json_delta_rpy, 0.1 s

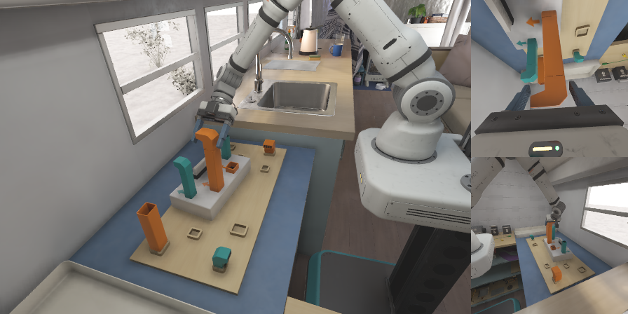R 620 136 256, 13 74 -66, -99 17 0, 79. Camera 315 735 628, 28 -79 -55, -95 -30 -6

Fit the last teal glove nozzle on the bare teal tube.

{"arm": {"grip": 0.75}}
